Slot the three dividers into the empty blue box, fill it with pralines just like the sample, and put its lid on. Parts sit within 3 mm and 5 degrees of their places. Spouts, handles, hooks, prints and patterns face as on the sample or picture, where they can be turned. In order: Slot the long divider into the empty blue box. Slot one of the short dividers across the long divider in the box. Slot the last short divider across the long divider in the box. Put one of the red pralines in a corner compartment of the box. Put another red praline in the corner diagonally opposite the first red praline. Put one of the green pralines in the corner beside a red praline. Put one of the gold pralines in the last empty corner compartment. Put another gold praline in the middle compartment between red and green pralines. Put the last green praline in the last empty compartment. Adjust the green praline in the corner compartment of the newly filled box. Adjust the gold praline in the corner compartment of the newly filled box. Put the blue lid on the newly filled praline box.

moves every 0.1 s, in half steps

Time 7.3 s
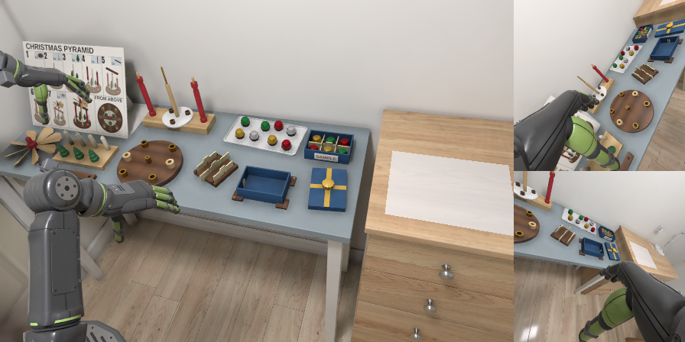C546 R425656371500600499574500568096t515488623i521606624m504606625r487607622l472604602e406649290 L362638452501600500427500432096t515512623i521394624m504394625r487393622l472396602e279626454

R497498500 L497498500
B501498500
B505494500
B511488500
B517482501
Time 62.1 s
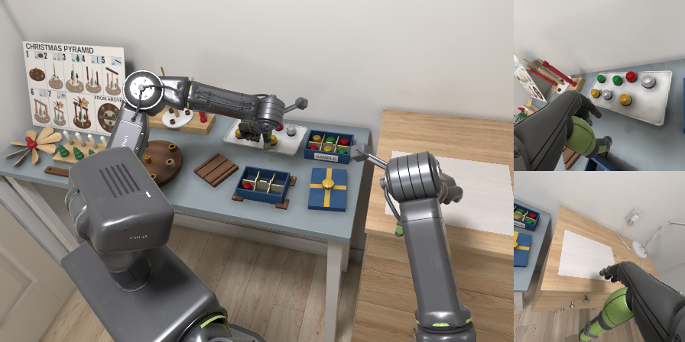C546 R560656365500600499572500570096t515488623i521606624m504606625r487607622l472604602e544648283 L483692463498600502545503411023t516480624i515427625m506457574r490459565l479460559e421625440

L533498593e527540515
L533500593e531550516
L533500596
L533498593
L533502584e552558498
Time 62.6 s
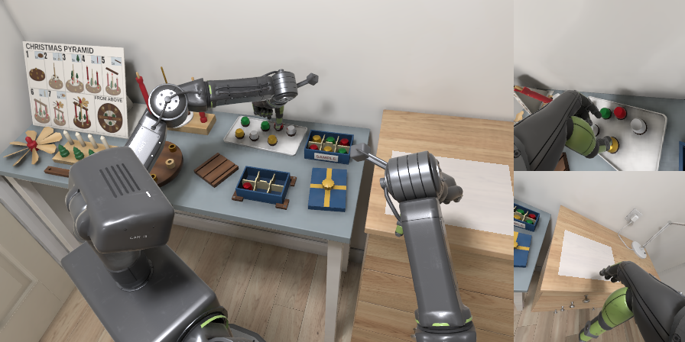C546 R560656365500600499572500570096t515488623i521606624m504606625r487607622l472604602e544648283 L492692489498600502545503411023t516480624i515427625m506457574r490460566l479461559e431637442

L528510572e551566496
L515522545e534554499
L505526518
L501516504
hold
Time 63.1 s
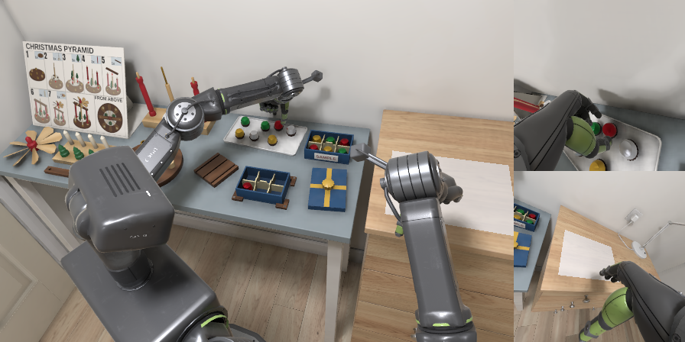C546 R560656365500600499572500570096t515488623i521606624m504606625r487607622l472604602e544648283 L496697499498600502545503411023t516480624i515427625m506457574r490460566l479461559e438648442

L499498499
hold
L497500500
L496508499
L491516497
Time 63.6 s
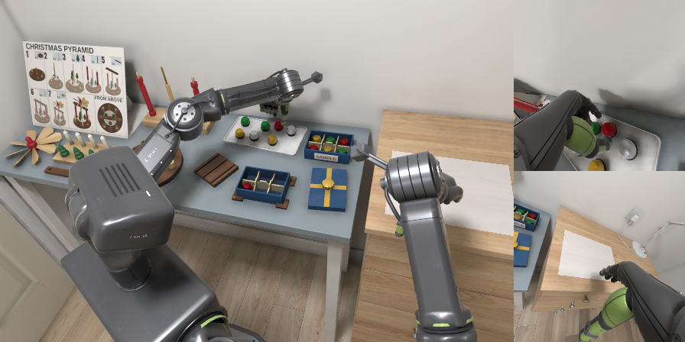C546 R560656365500600499572500570096t515488623i521606624m504606625r487607622l472604602e544648283 L496698499498600503545503411023t516480624i515427625m506457574r490460566l479461559e438648442

L493520499
L494522500
L496522499
L496518499
L499510499
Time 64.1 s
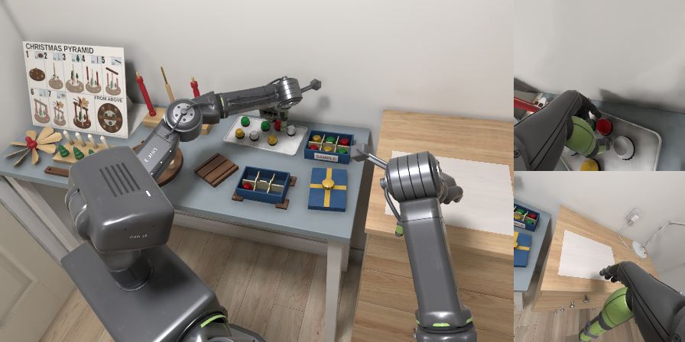C546 R560656365500600499572500570096t515488623i521606624m504606625r487607622l472604602e544648283 L495704499498600503545503411023t516480624i515427625m506457574r490460566l479461559e437650444

hold
hold
L497496500t499495500i500504500
hold
Lt499495500i500504500
Lt500496500i500504500
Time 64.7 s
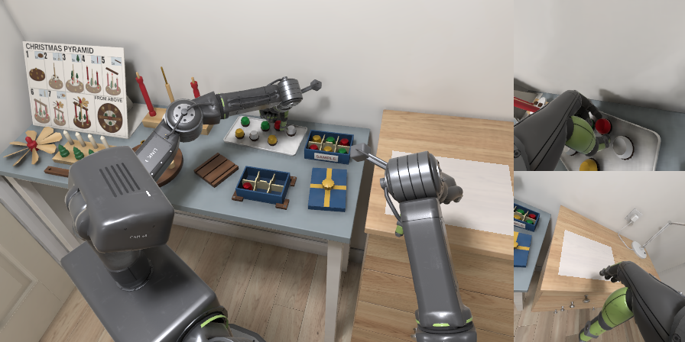C546 R560656365500600499572500570096t515488623i521606624m504606625r487607622l472604602e544648283 L495704499498600503545503411017t515475624i515430625m506457574r490460566l479461559e437651444

Lt500496500i500504500
Lt500496500i500504500
Lt500497499i500503499
Lm500500498r500499498l500500499
L497496500t501495499i501505499m500500497r500500497l500500498
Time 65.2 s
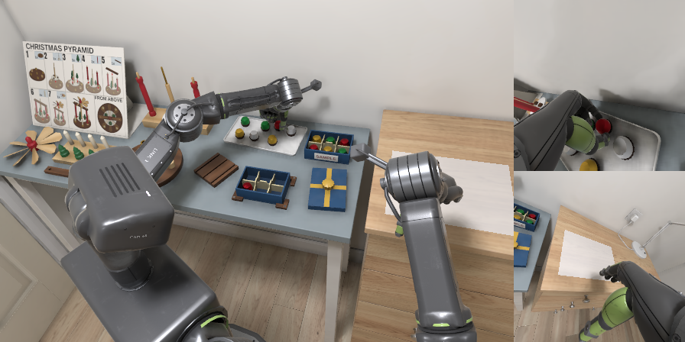C546 R560656365500600499572500570096t515488623i521606624m504606625r487607622l472604602e544648283 L495704499498600503545503411014t515473624i515432625m506457574r490460566l479461559e437651444

L497484500
L497466500m500500498r500500498l501500498
L497446497
L497436489
L496450460
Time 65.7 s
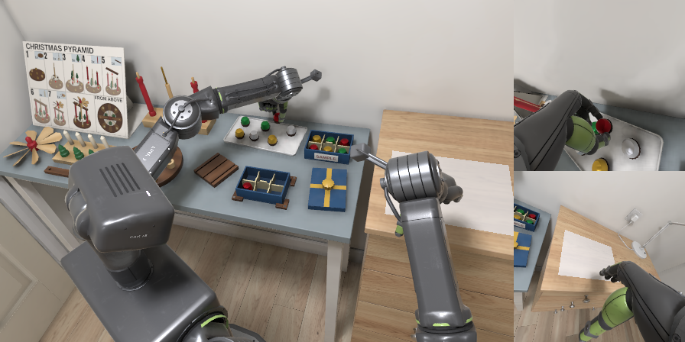C546 R560656365500600499572500570096t515488623i521606624m504606625r487607622l472604602e544648283 L495694498498600503545503411013t515473624i515433625m506457570r490460562l479460556e437646443

L496474429e477460498
L495488410
L495496401
L495498398
L495500395
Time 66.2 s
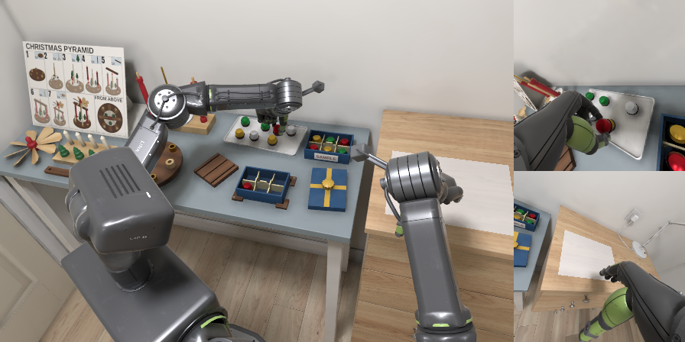C546 R560656365500600499572500570096t515488623i521606624m504606625r487607622l472604602e544648283 L495690475499600504545504411013t515473624i515433625m506457570r490460562l479460556e431637442

L495500395e503478489
L497498397e508476483
L497498397e515466470
L497502400e518470467
L497506408e519482474
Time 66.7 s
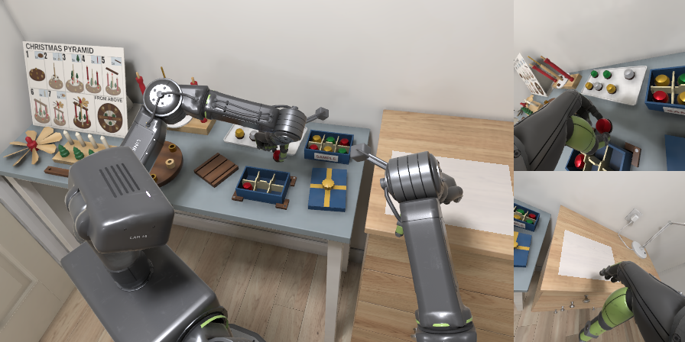C546 R560656365500600499572500570096t515488623i521606624m504606625r487607622l472604602e544648283 L494690449499600504545504411013t515473624i515433625m506457570r490460562l479460556e433630437

L497514425e519496483
L498524456
L497528483
L497518497
hold
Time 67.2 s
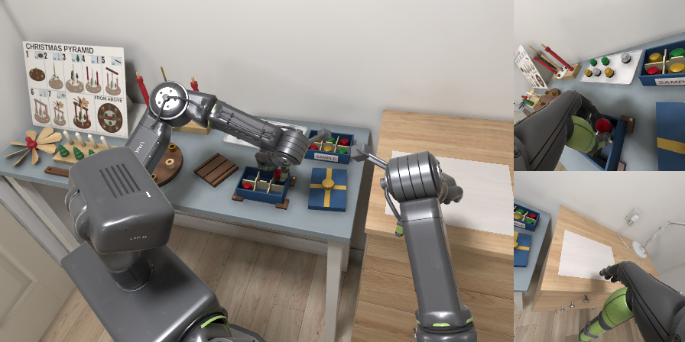C546 R560656365500600499572500570096t515488623i521606624m504606625r487607622l472604602e544648284 L494696436498600503545503411013t515473624i515433625m506457570r490460562l479460556e436631435

hold
hold
L494504500
L493512502
L493516502
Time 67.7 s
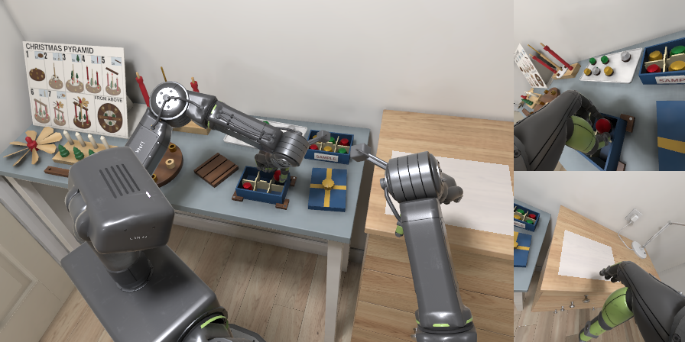C546 R560656365500600499572500570096t515488623i521606624m504606625r487607622l472604602e544648284 L494698436499600503545503411013t515473624i515433625m506457570r490460562l479460556e436631435

L494514500t500497499i500503499m500500499r500499499
Lt500499500i500501500r500500499
L497500500t500501500i500499500m500500501r500501500
Lt500503500i500497500m500500501r500500501
Lt500503500i500497500
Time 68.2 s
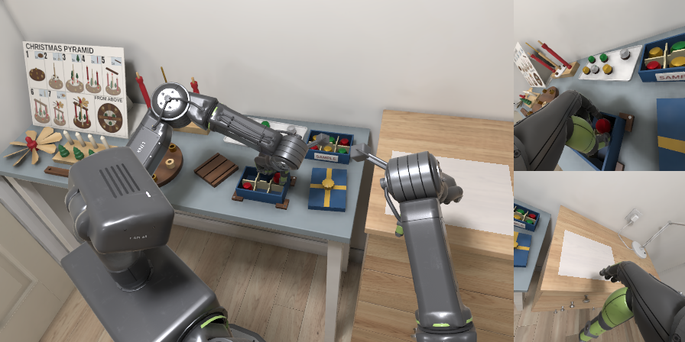C546 R560656365500600499572500570096t515488623i521606624m504606625r487607622l472604602e544648284 L493700436499600503545503411015t515474624i515431625m507457570r490460562l479461556e436632436

hold
L497496500t500502500
L497482500i500498500
L499466504500502500500t500504500i500496500
L495462528500510500500i500498500m500500501l500500501
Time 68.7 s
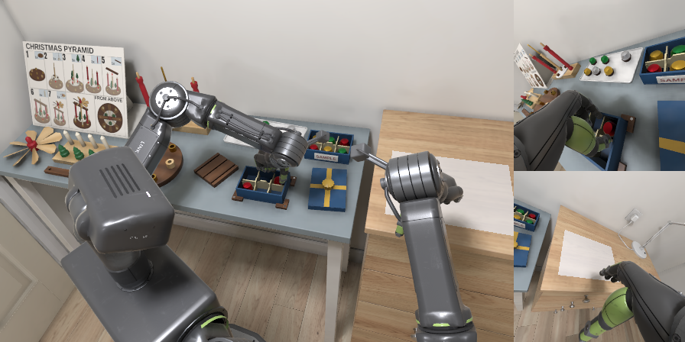C546 R560656365500600499572500570096t515488623i521606624m504606625r487607622l472604602e544648284 L493696436498600503545503411019t515477624i515428625m507457570r490459563l479460556e435631435

L488466555499520499500m500500502r500500502l500500502
L485480582499530499500m500500503e445494531
L482492599500534500500r500500502l500500502e438502535
L481498606500536500500r500500502e436510538
L482500605500538500500m500500501e434516537
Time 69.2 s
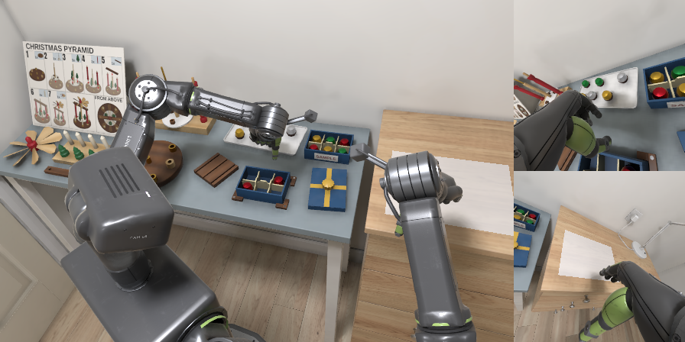C546 R560656365500600499572500570096t515488623i521606624m504606625r487607622l472604602e544648284 L490692459499600502520502402022t515479624i515427625m507457573r490459565l479461559e421630444

L482500605501538499500e437520534
L482500605501538499500e440524531
L482498605500538497500e445528528
L482500605500536497500e452530524
L485502599501534499500e464528518
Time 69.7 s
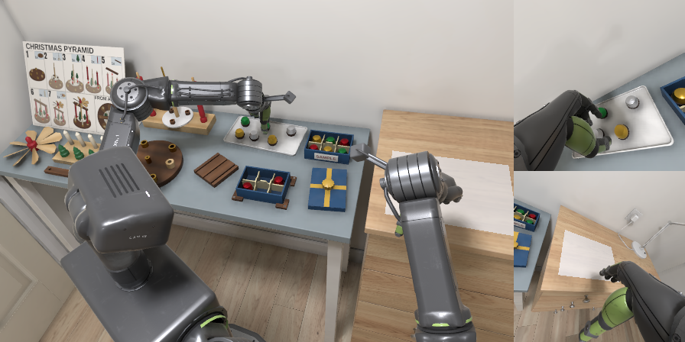C546 R560656365500600499572500570096t515488623i521606624m504606625r487607622l472604602e544648283 L486692488500600503485503401022t515479624i515427625m507457574r490460566l479461559e405637452

L488508588501532499500
L491520555501520499500
L496528521501508499500
L500518503
hold
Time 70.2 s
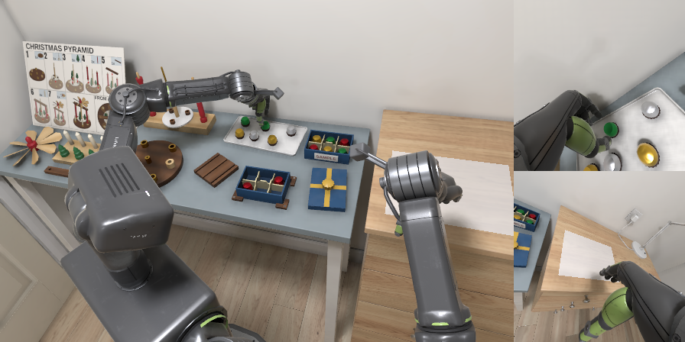C546 R560656365500600499572500570096t515488623i521606624m504606625r487607622l472604602e544648283 L484697501501600503469503405022t515479624i515427625m507457574r490460566l479461559e402643455

hold
L499498499499500499500
L499498499
hold
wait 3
L499496496
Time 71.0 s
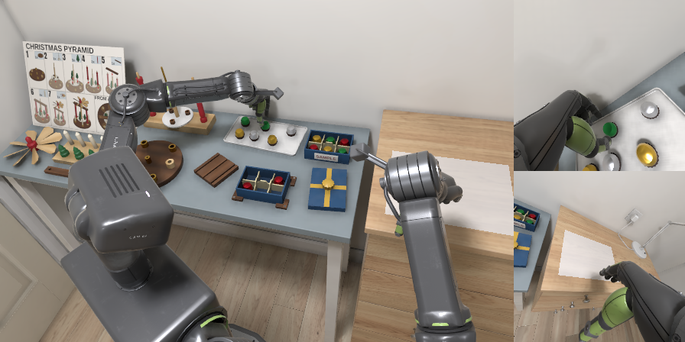C546 R560656365500600499572500570096t515488623i521606624m504606625r487607622l472604602e544648283 L484697501501600503469503405022t515479624i515427625m507457574r490460566l479461559e402643455

hold
hold
hold
L499508501
L499516501
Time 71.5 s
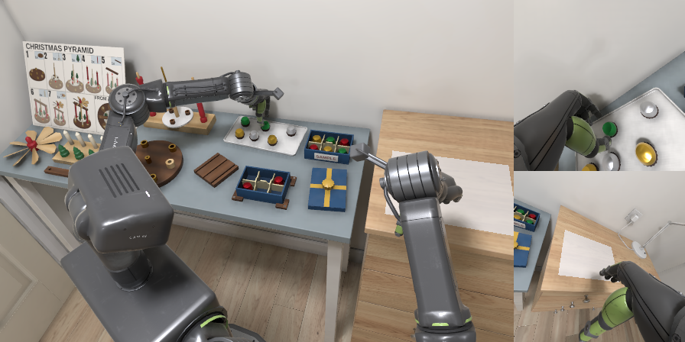C546 R560656365500600499572500570096t515488623i521606624m504606625r487607622l472604602e544648283 L484698500501600503469503405022t515479624i515427625m507457574r490460566l479461559e402643455

L497522500
L497522500
L497520500
L499516499
L499508499
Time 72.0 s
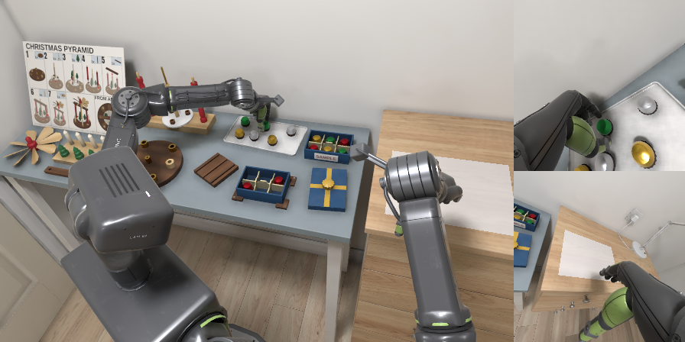C546 R560656365500600499572500570096t515488623i521606624m504606625r487607622l472604602e544648283 L484703501501600503469503405022t515479624i515427625m507457574r490460566l479461559e402646456

hold
hold
Lt500495500i500505500
hold
Lt500495500i500505500
Lt500496500i500505500
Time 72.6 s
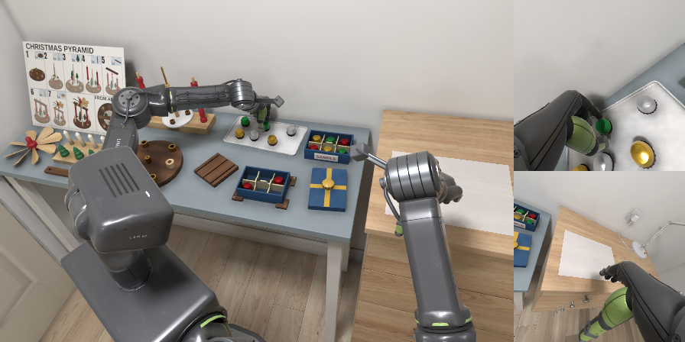C546 R560656365500600499572500570096t515488623i521606624m504606625r487607622l472604602e544648283 L484704501501600503469503405016t515475624i515431625m507457574r490460566l479461559e402646456

Lt500496500i500505500
Lt500498499i500503499r500500499
L499490499t500497499m500500498r500500498l500500499
L499476499m500500497r500500497l500500498
L499456499t500495499i500504499r500500497e501478493
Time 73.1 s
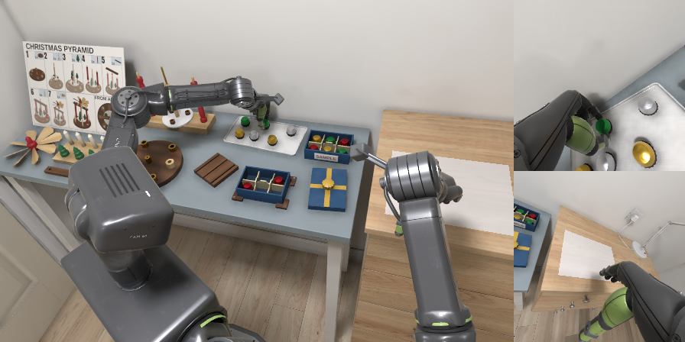C546 R560656365500600499572500570096t515488623i521606624m504606625r487607622l472604602e544648283 L484701501501600503469503405014t515474624i515433625m507457572r490460564l478461558e402645455

L500438497503500500500m500500497l501500498
L501440479503506500500
L503462445500518500500
L507482418499526501500
L508494405499530501500e476488496
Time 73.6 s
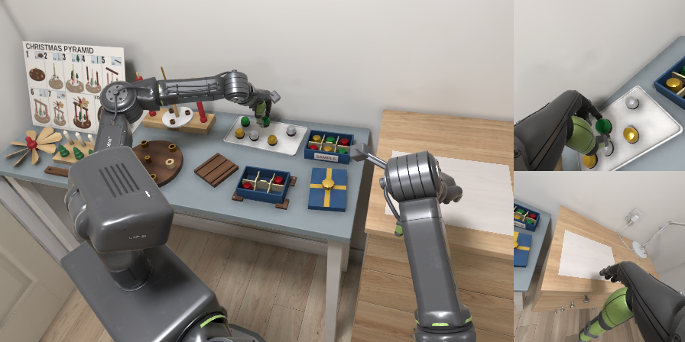C546 R560656365500600499572500570096t515488623i521606624m504606625r487607622l472604602e544648283 L485691490501600504459504409014t515473624i515433625m507457570r490460562l479461556e398640454

L508496399499530499500e477486495
L507498398499530499500
L509498398500532500500
L509498398499532501500
L508498399499532501500
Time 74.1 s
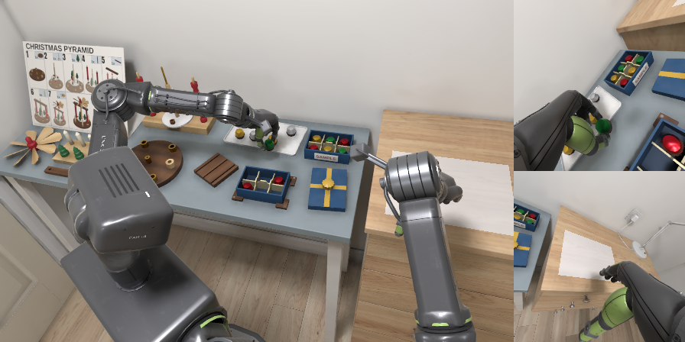C546 R560656365500600499572500570096t515488623i521606624m504606625r487607622l472604602e544648283 L488690460502600503432504427014t515473624i515433625m507457569r490460562l479461556e394637453

L508498399499532499500e506488494
L508498399499532499500e510484493
L508498399499532501500e515486493
L508502405499530501500e520490494
L507508415499526499500e523496497
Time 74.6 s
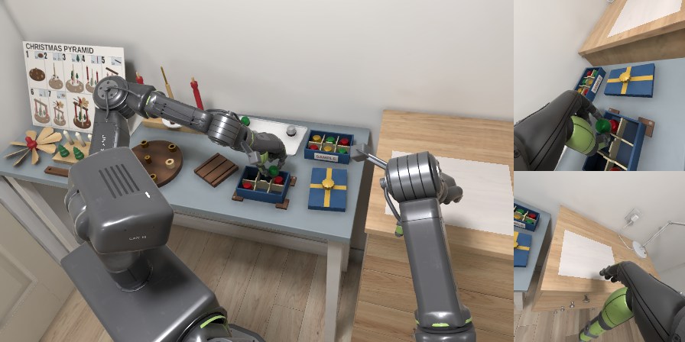C546 R560656365500600499572500570096t515488623i521606624m504606625r487607622l472604602e544649284 L491691436503600503415504447014t515473624i515433625m507457569r490460562l479461556e397634451

L503516439499518499500e520500500
L499526472e514506503
L497524492499504501500
hold
L497500500499500499500
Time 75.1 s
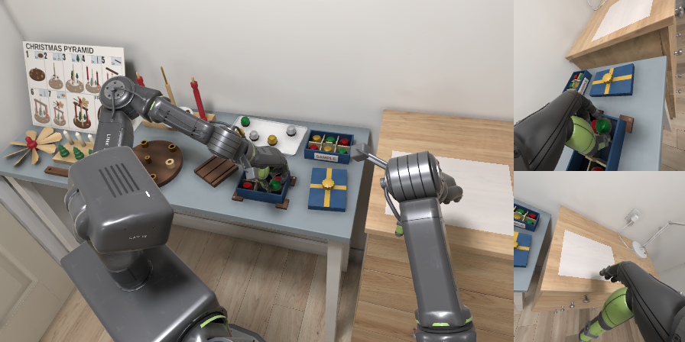C546 R560656365500600499572500570096t515488623i521606624m504606625r487607622l472604602e544648283 L491696427503600502410503456014t515473624i515433625m507457569r490460562l479461556e401635451

hold
hold
L497506503
L497512506
L496514504
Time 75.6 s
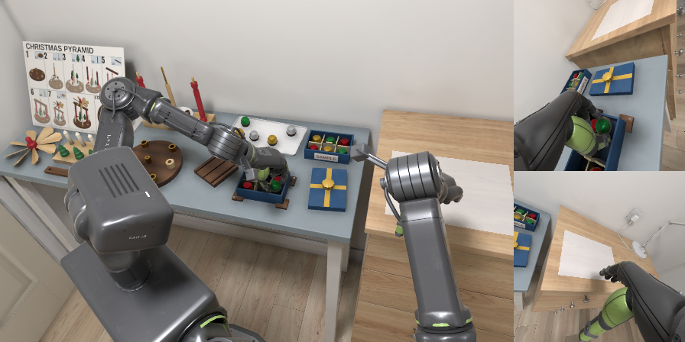C546 R560656365500600499572500570096t515488623i521606624m504606625r487607622l472604602e544648283 L491698428503600501411504455014t515473624i515433625m507457569r490460562l479461556e400636452

L496512501t500497500r500500499
L497508500t500499500i500501500
Lt500501500i500499500r500500501
Lt500502500i500497500r500500501
Li500498500
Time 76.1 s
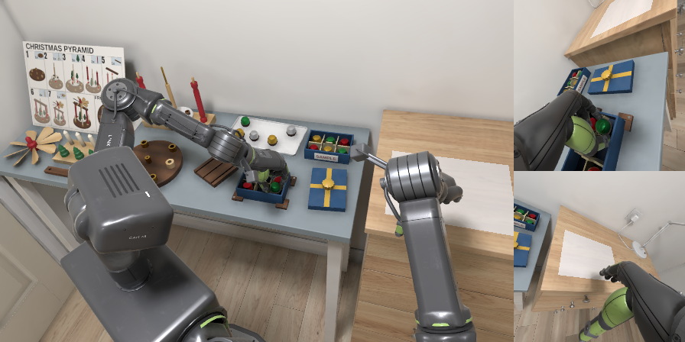C546 R560656365500600499572500570096t515488623i521606624m504606625r487607622l472604602e544648283 L491699428503600501411504455016t515475624i515431625m507457569r490460563l479461556e401637452

hold
L497494500
L497480500
L499466504t500503500i500497500m500500501r500500501l500500501
L498464531m500500502r500500502l500500502
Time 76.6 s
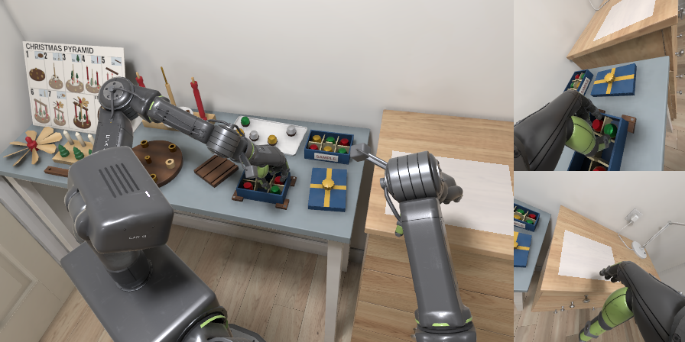C546 R560656365500600499572500570096t515488623i521606624m504606625r487607622l472604602e544648283 L491695429503600502411504455019t515477624i515429625m507457570r490460563l479461557e400636452

L497470561t500503500
L497480586m500500503r500500502l500500502e466512506
L496492599m500500503e470518508
L496498605e475522509
L495500606
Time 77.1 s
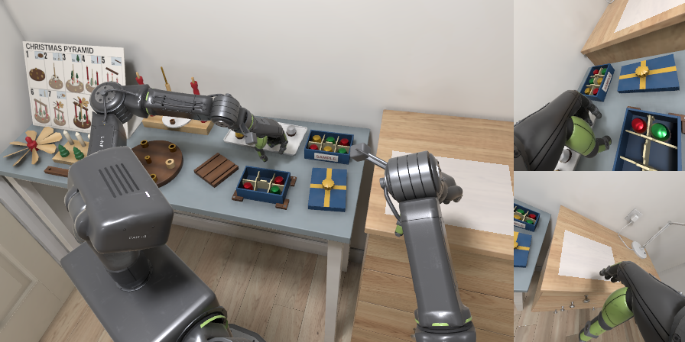C546 R560656365500600499572500570096t515488623i521606624m504606625r487607622l472604602e544648284 L491692455503600501411503455022t515479624i515428625m507457574r491460565l479461559e392639454

L495498606
L496498605
L498502598
L497508586
L498518557r500500501e507512504
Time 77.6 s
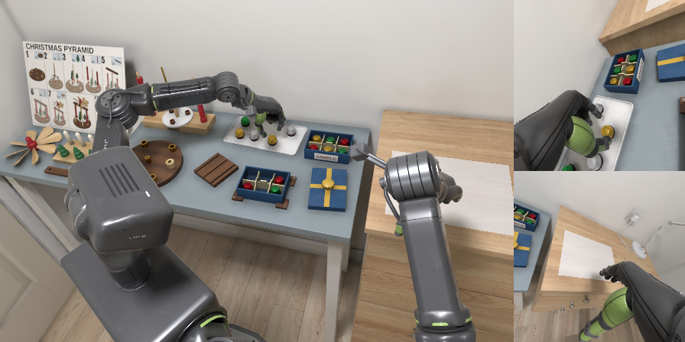C546 R560656365500600499572500570096t515488623i521606624m504606625r487607622l472604602e544648283 L490694481503600501411503455022t515479624i515428625m507457574r491460565l479461559e392646456

L499524524
L499516504
hold
hold
L497506497
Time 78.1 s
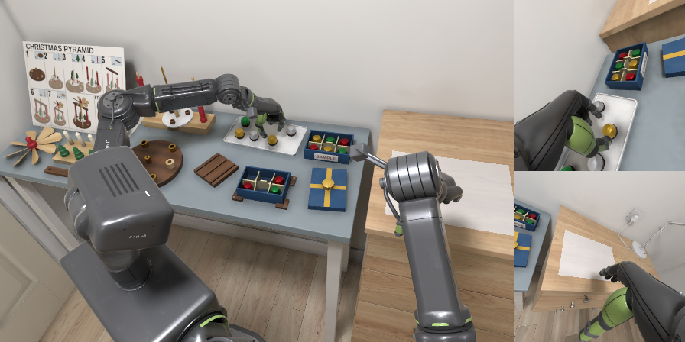C546 R560656365500600499572500570096t515488623i521606624m504606625r487607622l472604602e544648283 L490697482503600502411503455022t515479624i515428625m507457574r491460566l479461559e392647457

L497516497
L497520497
L499520499
L499520499
L499516499
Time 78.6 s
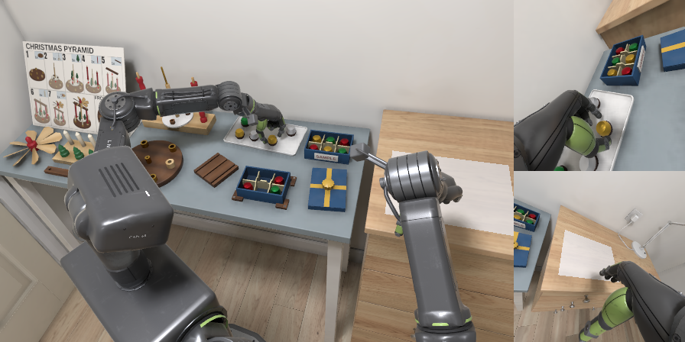C546 R560656365500600499572500570096t515488623i521606624m504606625r487607622l472604602e544648283 L490703482503600502411503455022t515479624i515428625m507457574r491460566l479461559e392649457

L499508499
hold
hold
Lt500495500i500504500
hold
Lt500495500i500505500
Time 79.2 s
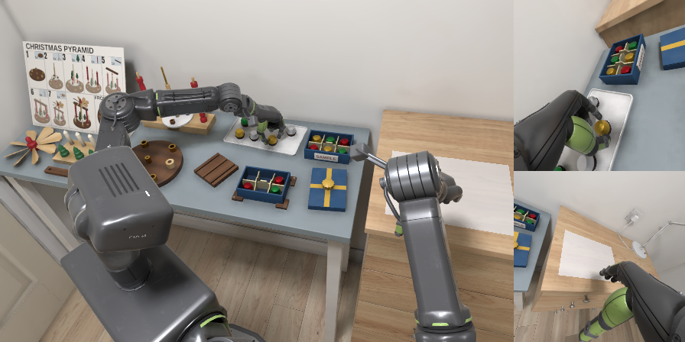C546 R560656365500600499572500570096t515488623i521606624m504606625r487607622l472604602e544648283 L490704482503600502411503455016t515475624i515431625m507457574r491460566l479461559e392650457

Lt500496500i500505500
Lt500496500i500505500
Lt500498499i500502499r500500499
L497496500t501497499i501503499m500500498r500500498l500500499
L497484500t501495499i501505499m500500497r500500497l500500498
L499466499l500500497
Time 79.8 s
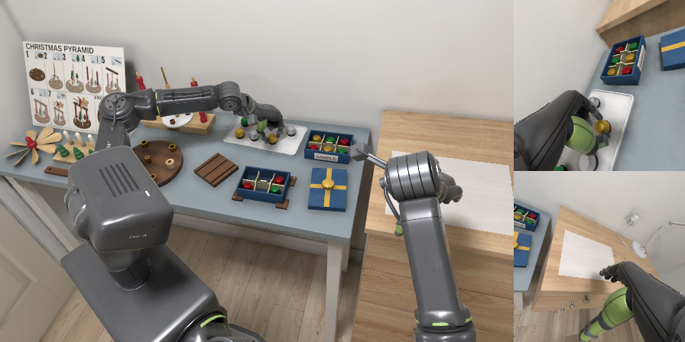C546 R560656365500600499572500570096t515488623i521606624m504606625r487607622l472604602e544648283 L490702482503600502411503455013t515473624i515433625m507457572r491460564l479461558e392650457

L499446496t500495499m500500497r499500498
L497436489e497472492
L485450461e481472490
L470474430r500499499e464480491
L462490413
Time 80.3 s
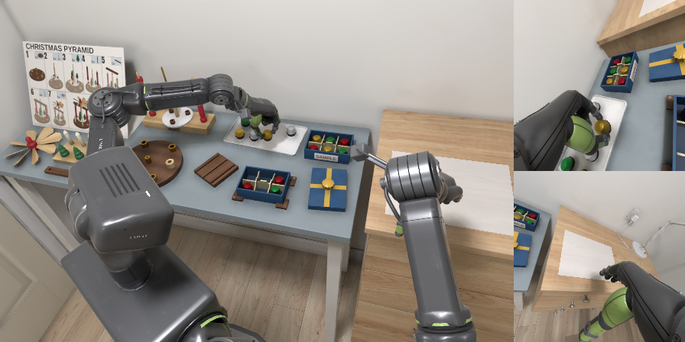C546 R560656365500600499572500570096t515488623i521606624m504606625r487607622l472604602e544648283 L486691472503600502411504455013t515473624i515433625m507457569r490459562l478461556e387644455

L461496405
L460498403
L461500405
L464504413e477490492
L470512427e487490493
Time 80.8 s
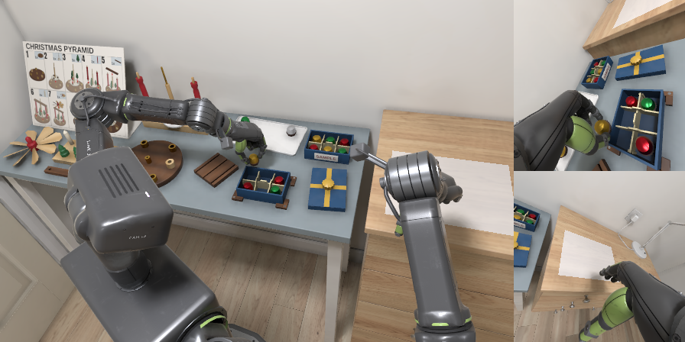C546 R560656365500600499572500570096t515488623i521606624m504606625r487607622l472604602e544648284 L476691447504600502411504455013t515473624i515433625m507457569r490459562l478461556e378642453

L482520455
L493526482
L496518496
L499506499
hold
hold
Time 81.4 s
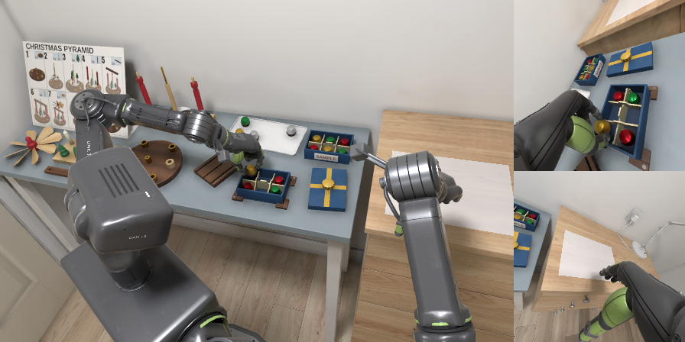C546 R560656365500600499572500570096t515488623i521606624m504606625r487607622l472604602e544648284 L475696443503600502411504455013t515473624i515433625m507457569r490459562l478461556e378643454

L500506497
L501514496
L499516496
L499512499t500497499i500503499
L499506499t500499500i500501500
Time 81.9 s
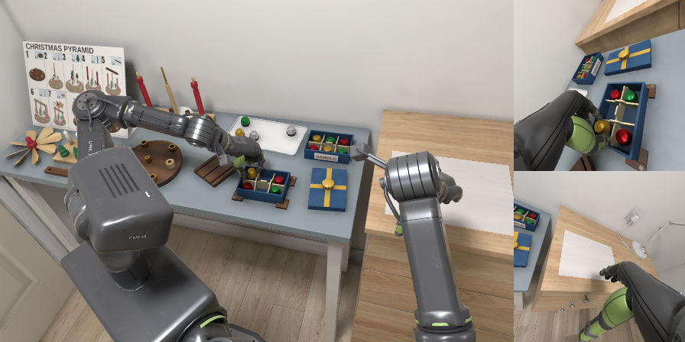C546 R560656365500600499572500570096t515488623i521606624m504606625r487607622l472604602e544648284 L475699443503600502411504455013t515473624i515433625m507457569r490459562l478461556e378644454

Lt500501500i500499500
Lt500503500i500497500
Lt500503500i500497500
hold
L497496500m500500501r500500501l500500501
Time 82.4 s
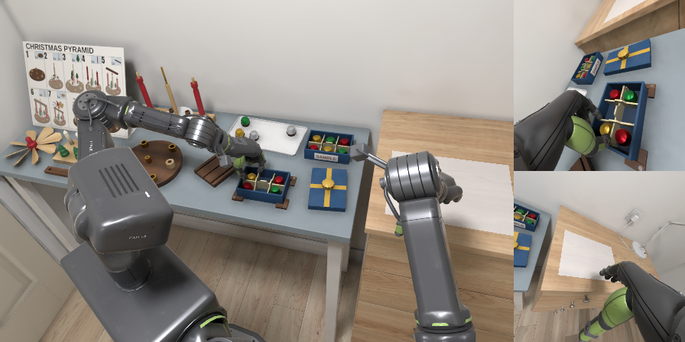C546 R560656365500600499572500570096t515488623i521606624m504606625r487607622l472604602e544648284 L475699443503600502411504455017t515475624i515430626m507457569r490459562l478461556e378644454

L497482500t500502500
L499468504t500504500i500498500
L493462527m500500502r500500501l500500501
L485466555i500498500m500500503r500500502l501500501
L479480582l501500502e466512495
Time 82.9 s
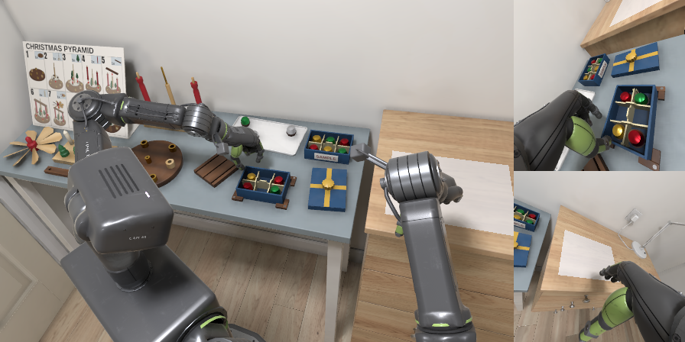C546 R560656365500600499572500570096t515488623i521606624m504606625r487607622l472604602e544648284 L474692449503600502411504455022t515479624i515428626m507457572r490459564l478461557e375644453

L476494597m499500502r500500502
L476498602
L475498604r500501501l500500501
L475498601
L476498599e496510501
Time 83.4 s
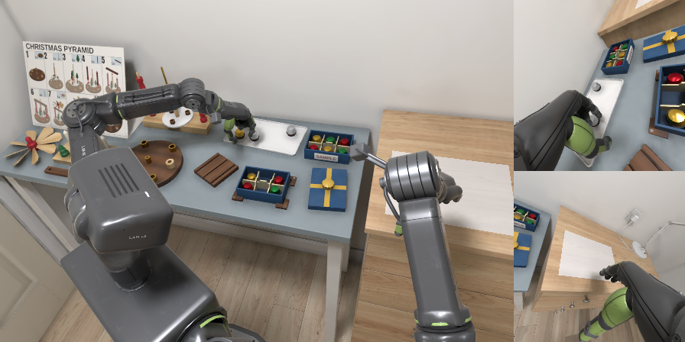C546 R560656365500600499572500570096t515488623i521606624m504606625r487607622l472604602e544648284 L467692476503600501411503455022t515479624i515427626m506457574r490460566l479461559e369650453

L478502595e503506503
L479508582503500500500e507506504
L487518551
L493524521
L497518503
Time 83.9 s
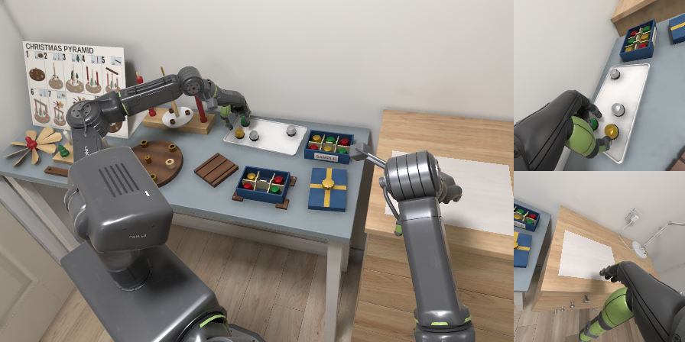C546 R560656365500600499572500570096t515488623i521606624m504606625r487607622l472604602e544648284 L463695494503600502411503455022t515479624i515427626m506457574r490460566l479461560e370652454

hold
hold
hold
L499506499
L499516499
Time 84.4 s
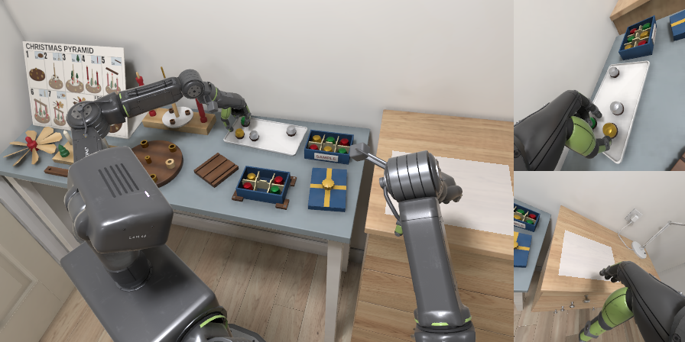C546 R560656365500600499572500570096t515488623i521606624m504606625r487607622l472604602e544648284 L463697494503600502411503455022t515479624i515427626m506457574r490460566l479461560e370652454

L499520499
L499520499
L499518499500498500500
L499516499
L499508499
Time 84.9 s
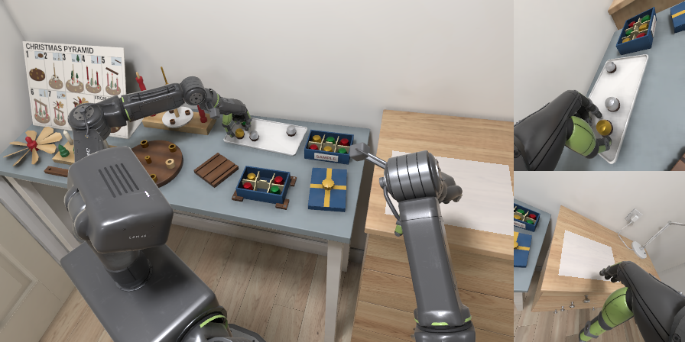C546 R560656365500600499572500570096t515488623i521606624m504606625r487607622l472604602e544648284 L463704494502600502411503454022t515479624i515427626m506457574r490460566l479461560e370654455

hold
hold
Lt500496500i500506500
hold
Lt500496500i500506500
Lt500496500i500506499
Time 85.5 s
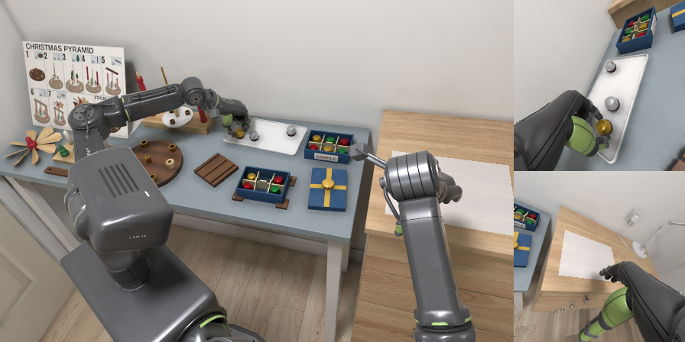C546 R560656365500600499572500570096t515488623i521606624m504606625r487607622l472604602e544648284 L463704494503600502411503454016t515476624i516433626m506457574r490460566l479461560e370654455

Li500506499
Lt500499500i500502499
Lt500497499i500503499m500500499r500500498l500500499
Lt500496499i500504499m500500498l500500498
L500490497m500500497r500500497l501500497
